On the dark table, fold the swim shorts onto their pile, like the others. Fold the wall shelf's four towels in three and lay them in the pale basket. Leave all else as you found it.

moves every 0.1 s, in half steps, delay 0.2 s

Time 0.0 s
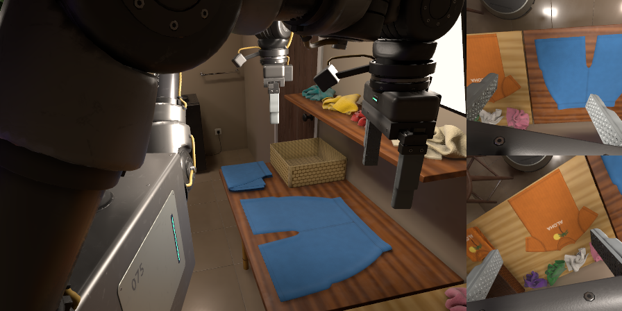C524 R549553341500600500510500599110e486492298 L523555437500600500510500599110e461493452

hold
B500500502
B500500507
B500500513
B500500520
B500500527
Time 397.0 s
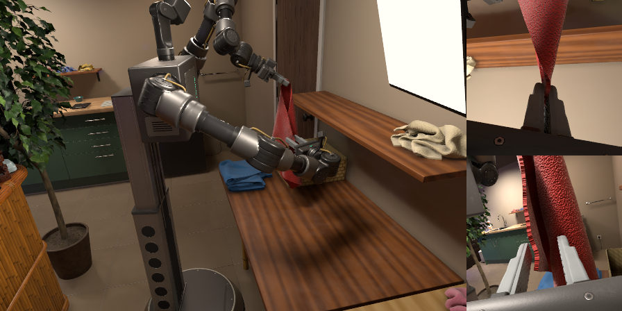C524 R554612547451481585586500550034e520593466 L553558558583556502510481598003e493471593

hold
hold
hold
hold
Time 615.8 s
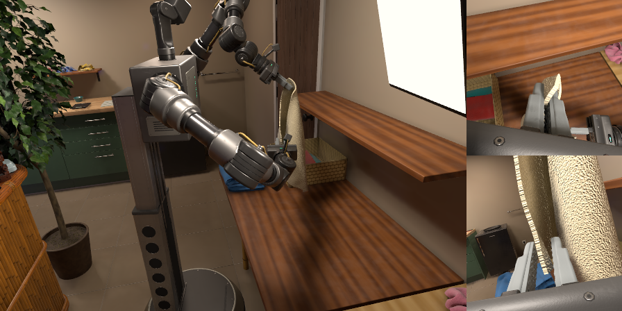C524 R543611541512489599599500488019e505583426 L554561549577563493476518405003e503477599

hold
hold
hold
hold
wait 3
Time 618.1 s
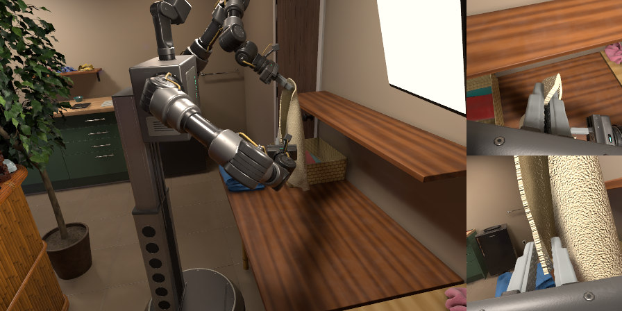C524 R543611541512489599599500488019e505583426 L554561549577563493476518405003e503477599

hold
hold
hold
hold
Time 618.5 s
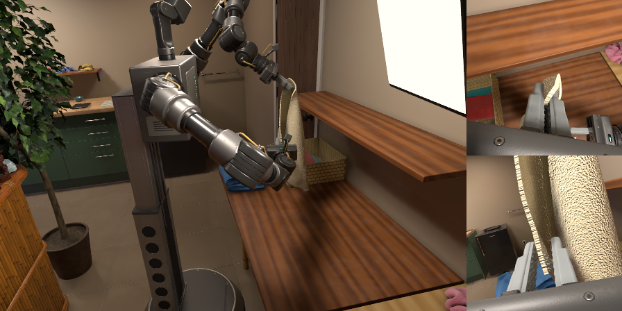C524 R543611541512489599599500488019e505583426 L554561549577563493476518405003e503477599

hold
hold
hold
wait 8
R500498500500500500491
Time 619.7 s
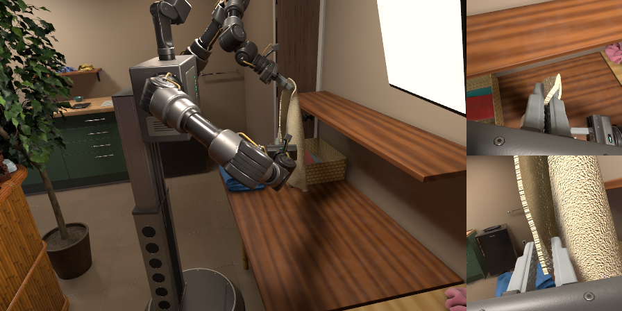C524 R543611541512489599599500488019e505583426 L554561549577563493476518405003e503477599

hold
hold
hold
hold
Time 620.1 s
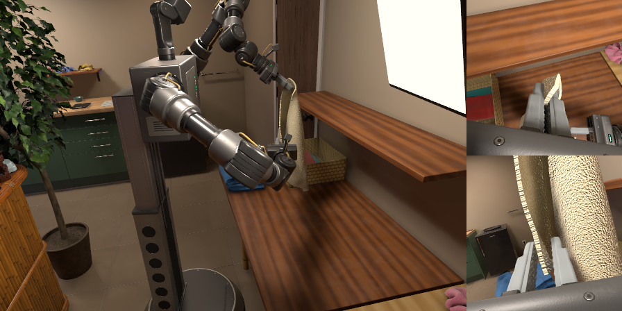C524 R543611541512489599599500488019e505583426 L554561549577563493476518405003e503477599

hold
hold
hold
hold
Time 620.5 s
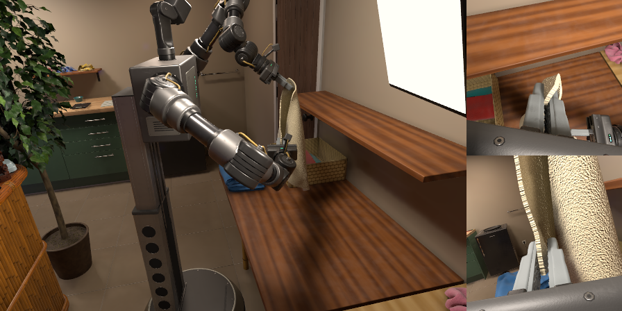C524 R543611541512489599599500488010e505583426 L554561549577563493476518405003e503477599

hold
hold
hold
hold
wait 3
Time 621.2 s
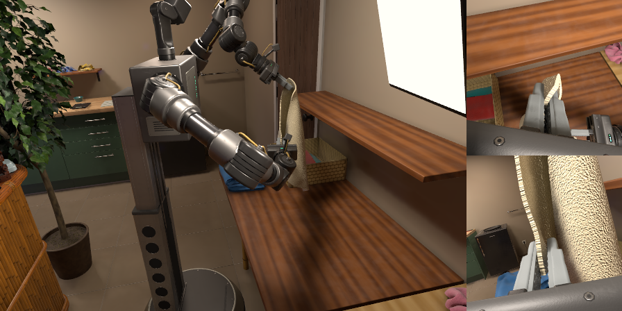C524 R543611541512489599599500488010e505583426 L554561549577563493476518405003e503477599

hold
hold
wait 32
R500500500500500500495
R500500500500500500495
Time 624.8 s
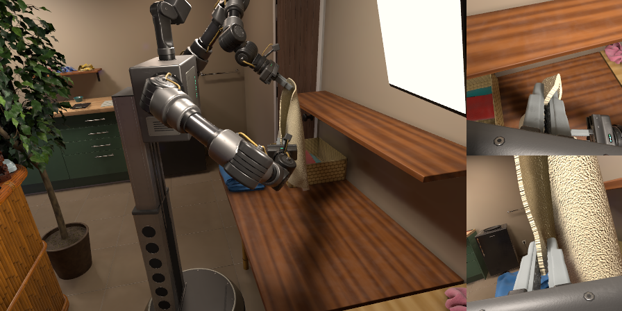C524 R543611541512489599599500488010e505583426 L554561549577563493476518405003e503477599

hold
hold
hold
R498500501500500500490
hold
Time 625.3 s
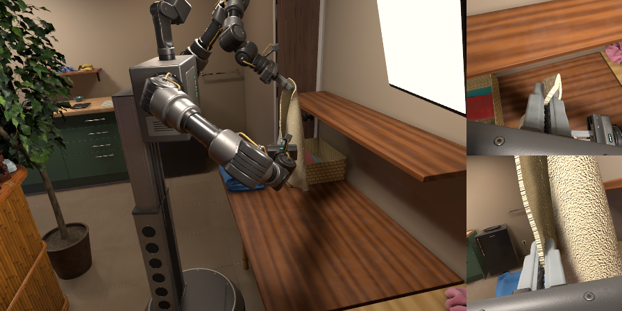C524 R543611541512489599599500488004e505583426 L554561549577563493476518405003e503477599

R500500500
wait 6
R504498489493498499500 L501506506495488503500
R508498476487498500500 L503512510488478508500
R512498470482496500500 L504514512486472512500
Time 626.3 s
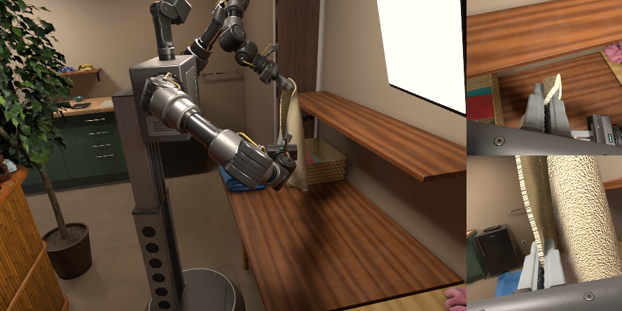C524 R543611541512489599599500488003e505583426 L554561549577563493476518405003e503477599

R512498470482496500500 L505516511486472512500
R513496471481496498500 L504516512487470509500e496500484
R512496470479496499500 L504516513487470509500e488494479
R513496471479494499500 L504514512487470511500e491496487
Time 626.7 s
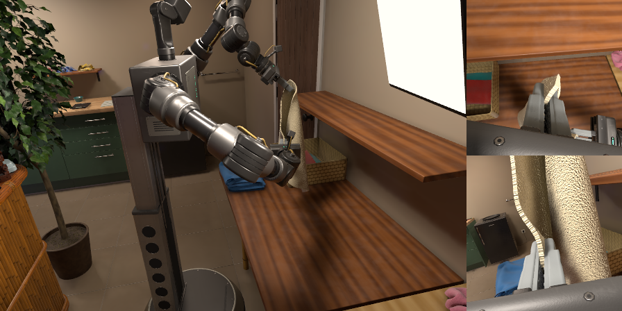C524 R545611536510499600600499490003e505576422 L555563551574567500491509401003e505479598

R513496471482496500500 L503516510486472512500e504506496
R512496474482496500500 L503518510486472512500
R514496473481496498500 L504518512485472510500
R514496475479494499500 L505518511485472510500
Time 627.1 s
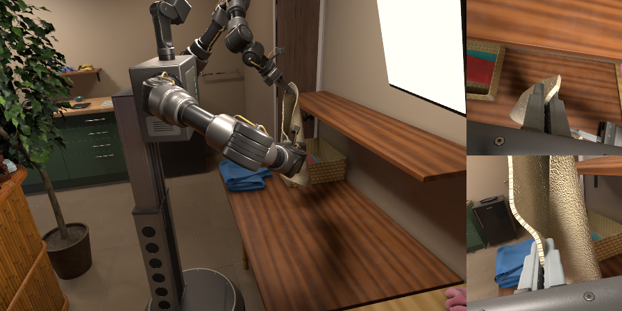C524 R547610530507512599600497493003e505567419 L556567553568573508512500401003e504479595

R514496475479496499500 L504518509487470511500
R513494476480496501500e507454501 L502518508487470511500
R513494476482496500500e508452503 L501518506487472511500
R513494476482496500500e505456502 L503518505485472510500
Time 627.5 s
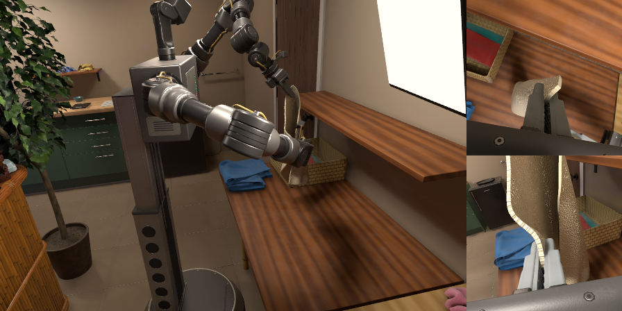C524 R550609524504525597600496497003e505558418 L557570555560579513531491405003e507482595

R513494478481496498500 L505518506485472510500
R514494479481494498500 L505520506486472512500
R514494479479494499500 L503520505486472512500
R514494479480496501500 L504520503487470509500
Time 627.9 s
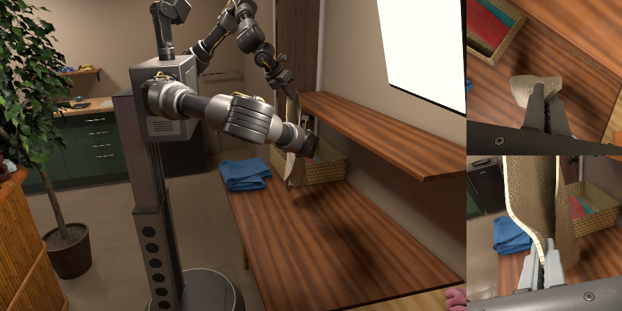C524 R553608519502537593600496499003e506550418 L558574556552584516550485415003e511485596

R514492479482496500500 L503520501487470509500
R513492480481496498500 L503520501487472511500
R514494479479496499500 L504518503486472512500
R515492481480496501500 L504520503486472512500
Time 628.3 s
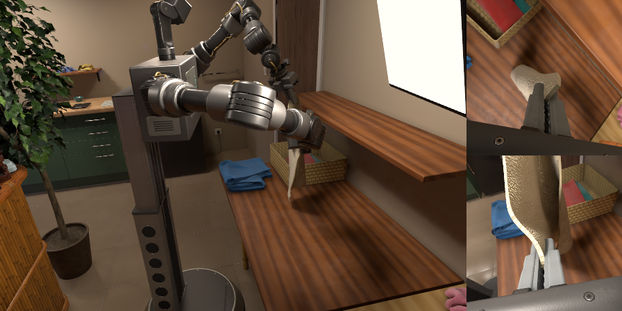C524 R556607515499549587600496503003e508542420 L558578556542589517567482428003e515489597

R516492483482496500500 L504522503485472510500
R516492483481496498500 L503522501485470510500
R515492481481496498500 L504522500485470510500
R516490483480494501500e512472521 L504522498487472511500e514520511
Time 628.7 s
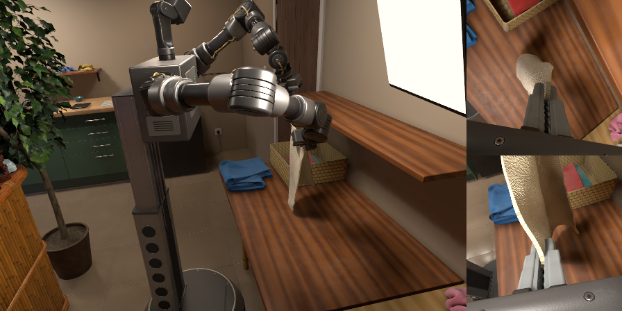C524 R559606511497560580600496506003e509535423 L559583557532594515581482444003e519494600

R518490482480496501500e514478524 L504522498487472511500
R517490485482496500500 L504522498486472512500
R519488484481496498500 L504522500485472510500
R517490485479496499500 L504524500485472510500
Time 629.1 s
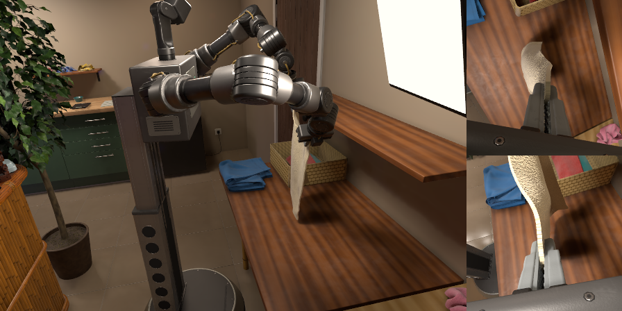C524 R562604508495570572600497510003e512530427 L560587556522597512592483464003e522498602

R518488487479496499500 L504524498485472510500
R517490485482494500500e513476531 L504524498486472512500
R519488484482496500500e513480531 L505522497486470512500
R519488484482496500500e515480535 L504524496487470511500
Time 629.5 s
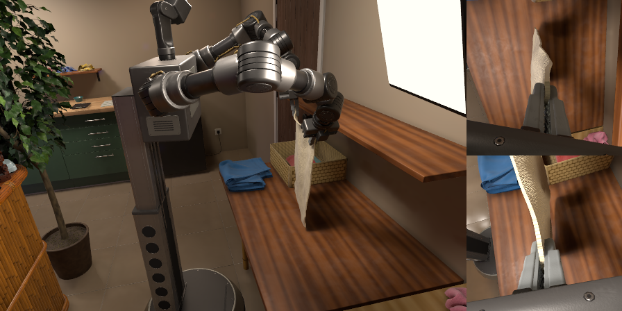C524 R566602504494578562599498512003e514523432 L561592556513599505598488484003e526504606

R521486488479496499500e515476539 L506524495487472511500
R519486488479496499500e516478541 L504524496485472510500
R518488491482496500500e515480539 L505522497485472510500
R511490495488496499500e509486527 L503514501
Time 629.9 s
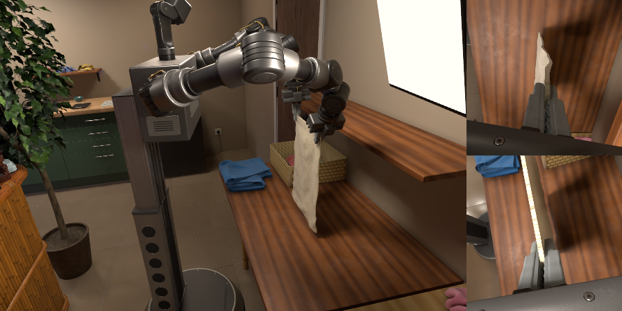C524 R570600501493585551599499515003e517519439 L562597555505600498600495505003e530511609

L500506500497494504500
hold
hold
hold
